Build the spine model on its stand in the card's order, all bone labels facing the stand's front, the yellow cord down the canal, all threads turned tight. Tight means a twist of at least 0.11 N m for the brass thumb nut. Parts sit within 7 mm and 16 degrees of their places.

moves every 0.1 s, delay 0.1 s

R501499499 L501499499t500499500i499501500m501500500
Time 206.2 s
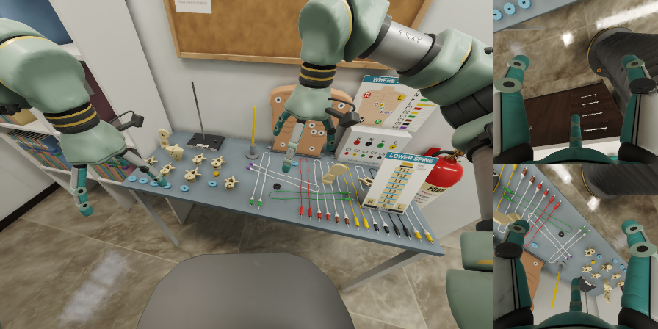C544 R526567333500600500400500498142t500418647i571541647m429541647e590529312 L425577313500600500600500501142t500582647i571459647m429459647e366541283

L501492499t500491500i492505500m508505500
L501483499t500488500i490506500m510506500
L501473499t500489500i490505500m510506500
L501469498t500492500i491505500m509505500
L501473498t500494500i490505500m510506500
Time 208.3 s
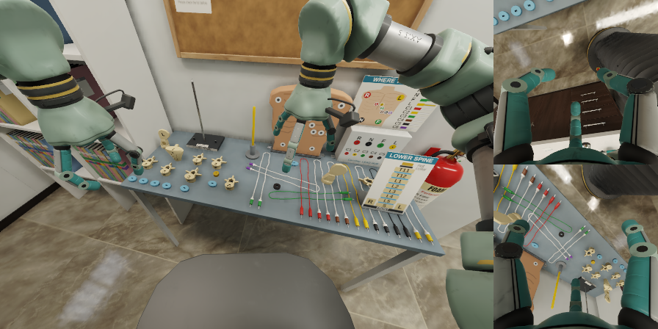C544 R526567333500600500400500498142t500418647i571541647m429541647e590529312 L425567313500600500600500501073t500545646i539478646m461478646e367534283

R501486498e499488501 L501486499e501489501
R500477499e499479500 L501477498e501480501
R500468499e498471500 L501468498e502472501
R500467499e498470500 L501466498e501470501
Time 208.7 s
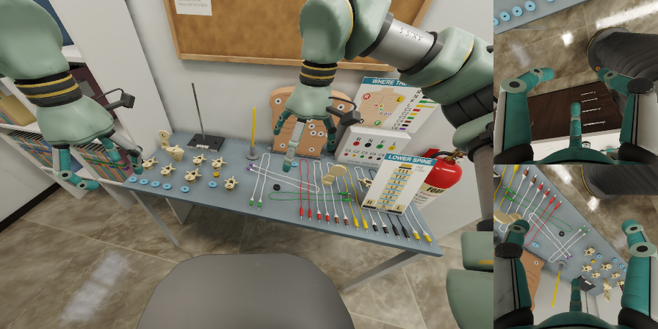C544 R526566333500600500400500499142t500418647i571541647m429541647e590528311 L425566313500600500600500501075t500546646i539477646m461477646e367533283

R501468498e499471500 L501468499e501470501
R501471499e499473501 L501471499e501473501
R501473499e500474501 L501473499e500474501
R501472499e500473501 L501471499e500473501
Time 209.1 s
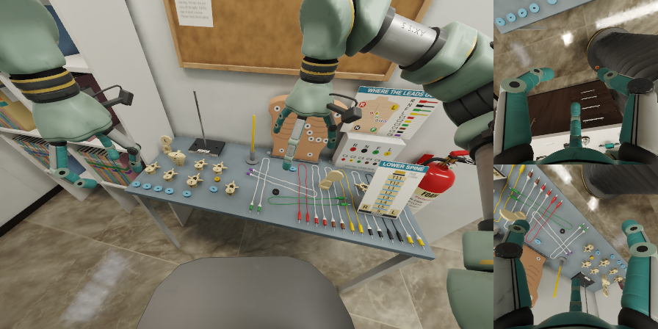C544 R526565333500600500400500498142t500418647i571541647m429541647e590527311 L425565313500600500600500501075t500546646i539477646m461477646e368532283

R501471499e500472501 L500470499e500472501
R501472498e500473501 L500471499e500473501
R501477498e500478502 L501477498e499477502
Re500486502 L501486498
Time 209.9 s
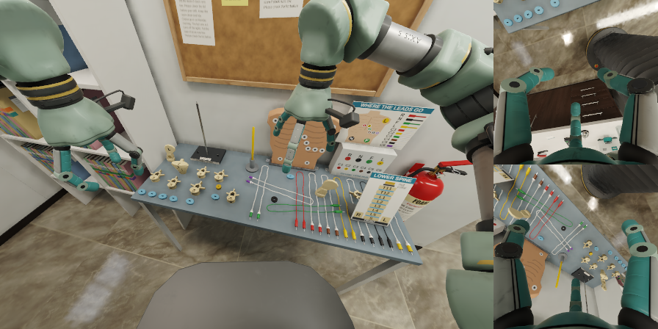C544 R526567333500600500400500498142t500418647i571541647m429541647e590529312 L425567312500600500600500501075t500546646i539477646m461477646e367534283

hold
hold
B502503495
B509510481
B519520463
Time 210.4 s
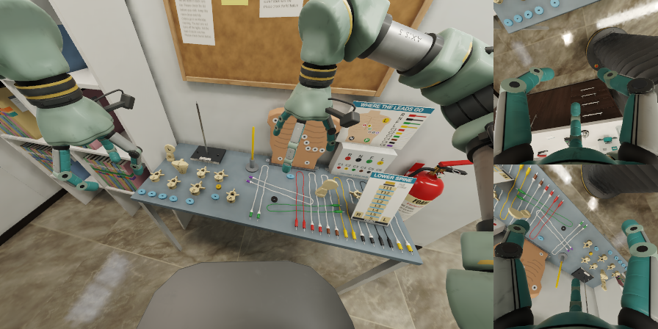C544 R526566333500600500400500498142t500418647i571541647m429541647e590529312 L425566312500600500600500501075t500546646i539477646m461477646e367534283

B527527448
B530531441
B529530443
B523524454
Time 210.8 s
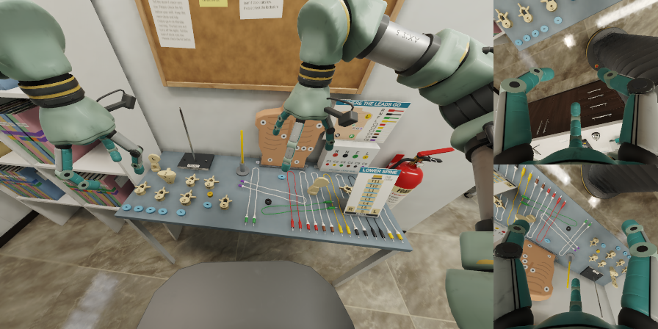C544 R526567334500600500400500498142t500418647i571541647m429541647e589529313 L425567314500600500600500501075t500546646i539477646m461477646e367534284

B514514472
B507508485
B507512480
B513522464
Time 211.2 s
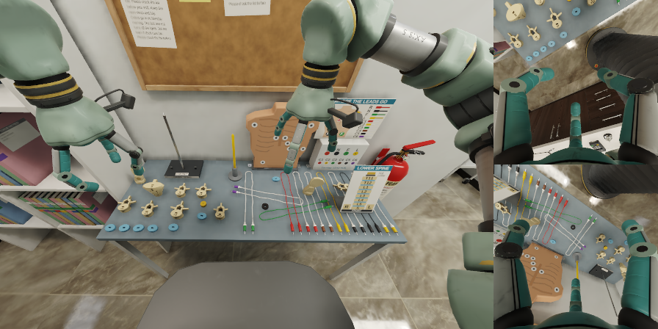C544 R528567331500600500400500498142t500418647i571541647m429541647e593529309 L426567311500600499600500501075t500546646i539477646m461477646e369533281

B519533448
B523538441
B522537443
R498499501 B518529454
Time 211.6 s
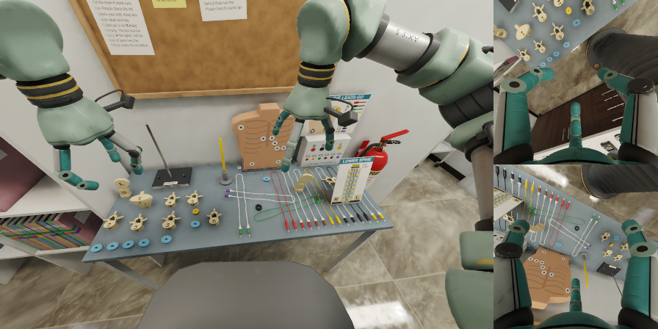C544 R525566334500600500400500498142t500418647i571541647m429541647e587529314 L424566314500600500600500501075t500546646i539477646m461477646e365534284

B510517472
B505509485
B504512481
B508524464
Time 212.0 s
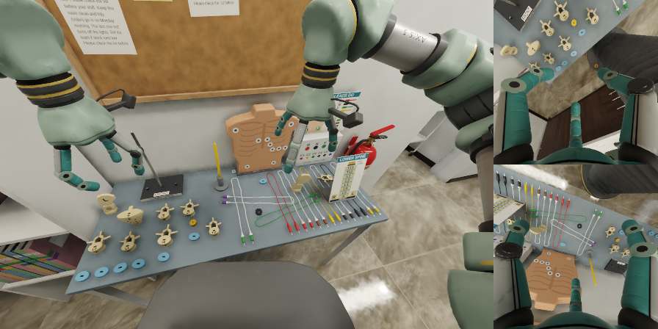C544 R528567332500600500400500498142t500418647i571541647m429541647e594529309 L427567311500600499600500501075t500546646i539477646m461477646e370533282

B512536448
B514542441
B514541443
B512533453
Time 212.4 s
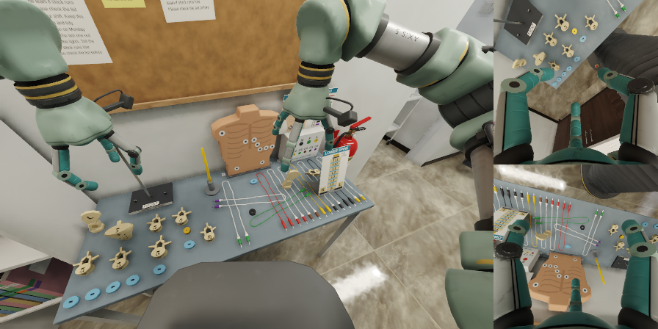C544 R525566333500600500400500498142t500418647i571541647m429541647e587529313 L424566313500600500600500501075t500546646i539477646m461477646e365534283

B507520470
hold
hold
hold
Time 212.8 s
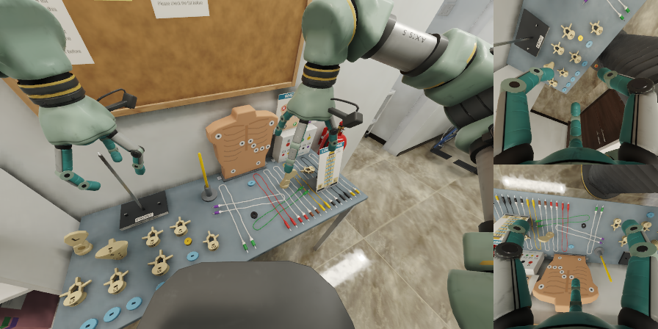C544 R528567332501600500400501499142t500418647i571541647m429541647e594529309 L427567312500600499600500501075t500546646i539477646m461477646e371533282

hold
hold
hold
hold
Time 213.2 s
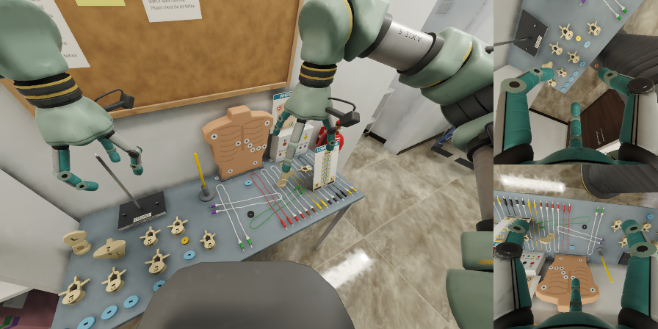C544 R526566333500600500400500498142t500418647i571541647m429541647e589529312 L425566313500600500600500501075t500546646i539477646m461477646e366534283

hold
hold
hold
hold
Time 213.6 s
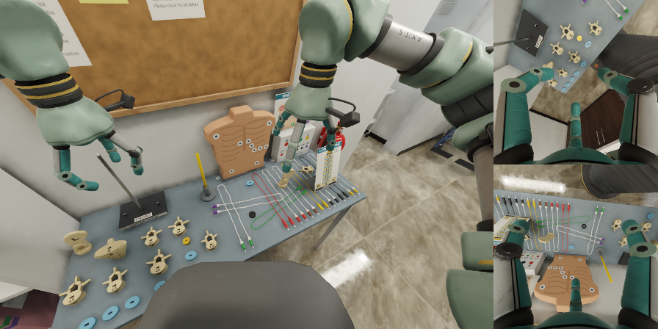C544 R527566333500600500400500498142t500418647i571541647m429541647e590529311 L425566312500600500600500501075t500546646i539477646m461477646e368534282

hold
hold
L487501492500497500500
L475503483500492500500
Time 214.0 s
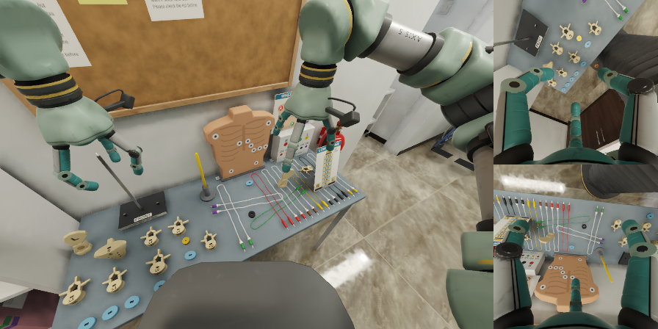C544 R526566333500600500400500498142t500418647i571541647m429541647e590529311 L425566312500600500600500501075t500546646i539477646m461477646e367534283

L458511475500479500500
L449519471500466500500
L447526474500455500500
L452530479500449500500
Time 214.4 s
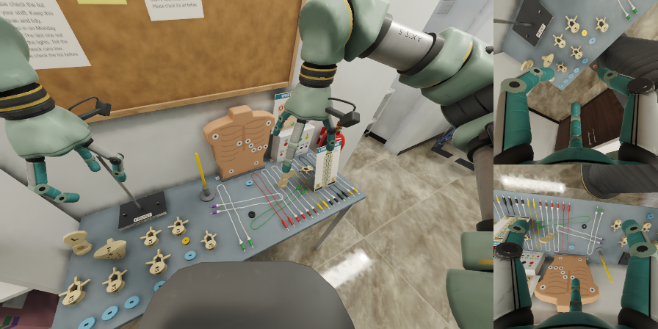C544 R526566333500600500400500498142t500418647i571541647m429541647e590529311 L414569307500600500598500519075t500546646i539477646m461477646e360538272

L461532485500447501500
L468532490500446501500
L473531492500445501500
L475531494500445501500
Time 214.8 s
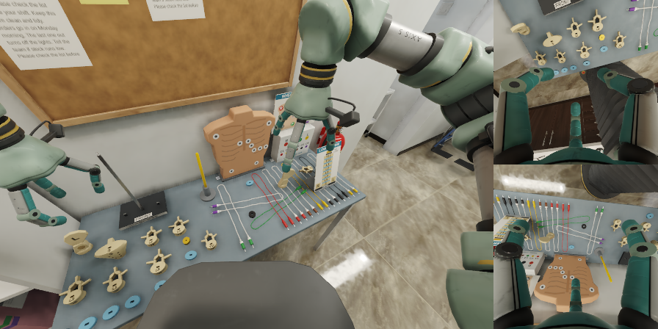C544 R527566333500600500400500498142t500418647i571541647m429541647e590529312 L401580302500600500573500568075t500546646i539477646m461477646e353547257

L477531495500445501500
L478531496500445501500
L480531497500445500500
L481531498501445500500
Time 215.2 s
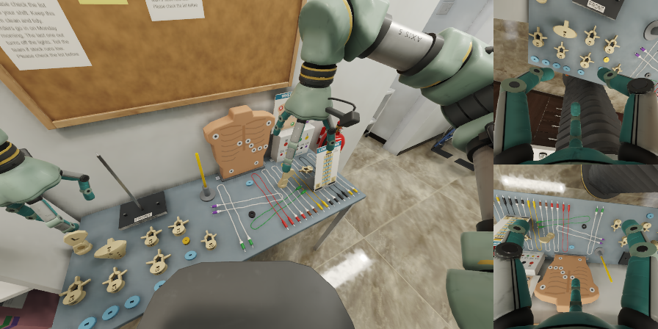C544 R526566333500600500400500498142t500418647i571541647m429541647e590529312 L392590300500600500521500598075t500546646i539477646m461477646e350553249

L483531499501445500500
L484531499500445501500
L484532500500445501500
L484533501500445501500
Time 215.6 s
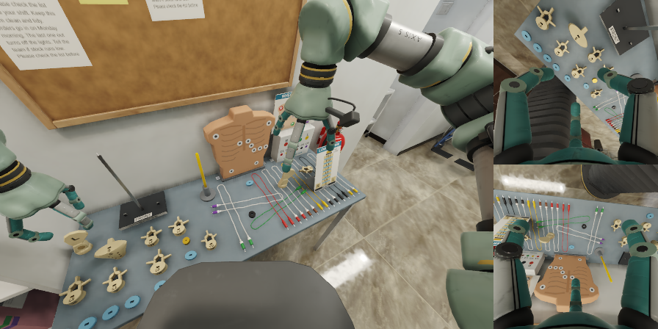C544 R527566333500600500400500498142t500418647i571541647m429541647e590529312 L386600300500600500462500593075t500546646i539477646m461477646e350556242

L484534501500445500500
L484535501500445500500
L484537502501445500500
L484539503501445501500
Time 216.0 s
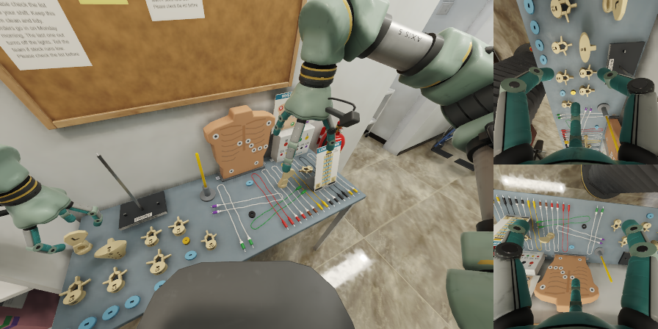C544 R527566333500600500400500498142t500418647i571541647m429541647e590529312 L381611301500600499417501555075t500546646i540477646m461477646e349557238

L483543504501445501500
L483547504500446501500
L482552505500449500500
L481555506500455500500
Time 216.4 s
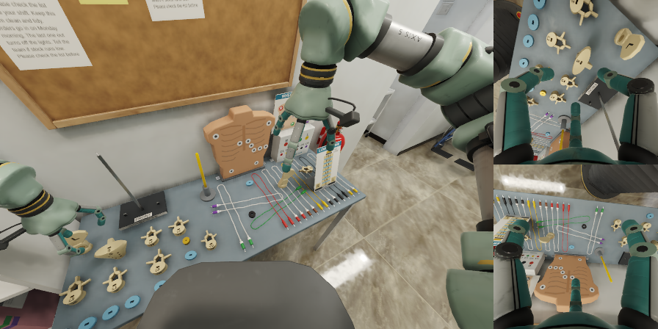C544 R527566333500600500400500498142t500418647i571541647m429541647e590529312 L375625303500600500400500499075t500546646i540477646m461477646e349558238

L482554507501465500500
L484550507501474501500
L489534504501485501500
hold
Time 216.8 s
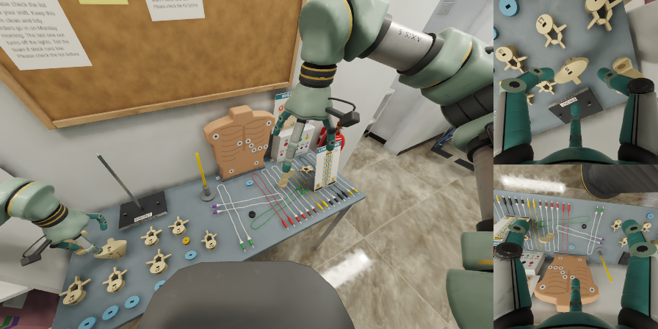C544 R527566333500600500400500498142t500418647i571541647m429541647e590529312 L370642305500600499410500457075t500546646i540477646m461477646e350561241

L499505500
hold
L501499499
L501499499500500500500
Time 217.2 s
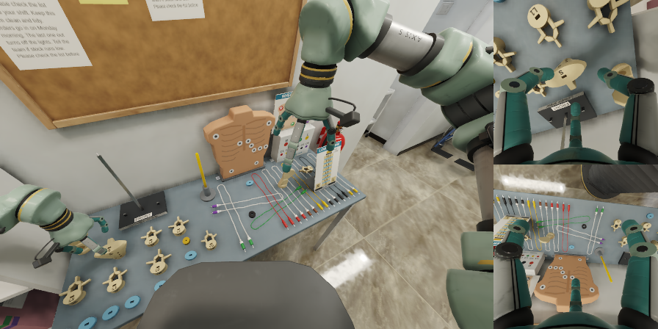C544 R527566333500600500400500498142t500418647i571541647m429541647e590529311 L368647306500600500413500451075t500546646i540477646m461477646e350562242

L501506499
L502518499
L502527498
L502528498
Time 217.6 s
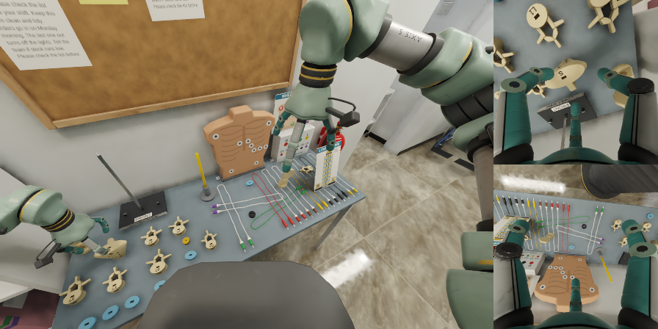C544 R527566333500600500400500498142t500418647i571541647m429541647e590529312 L368649306500600500413500451075t500546646i540477646m461477646e350563243

L502521499
L501512499501500500500
hold
hold
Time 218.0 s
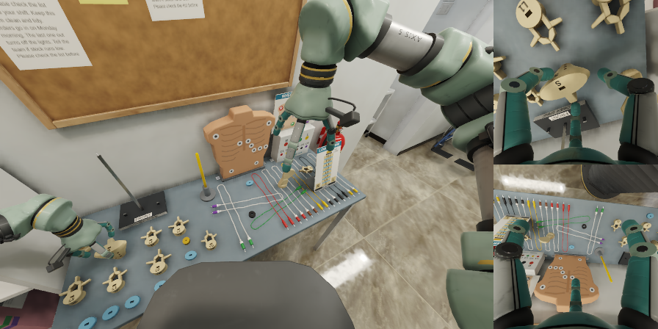C544 R527566333500600500400500498142t500418647i571541647m429541647e590529311 L368657305500600500413500451075t500546646i540477646m461477646e350565246

hold
hold
Lt500497500i490506500m510506500
hold
Lt500498500i490506500m510506500
